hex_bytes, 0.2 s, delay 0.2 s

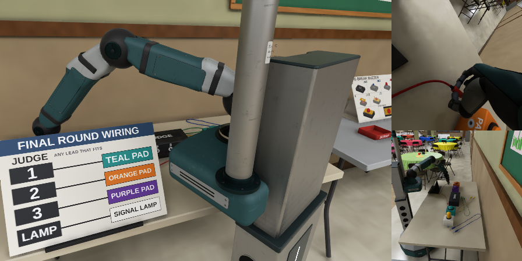R -507 551 716, 16 93 34, -89 29 -35, 3, tips 17 34 107, 20 57 107, 7 45 63. Base. Camera 583, 2 41 91, 100 -4 0

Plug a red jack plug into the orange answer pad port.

7DB7E08187E3807862FFF800800800800800800800800800800800800
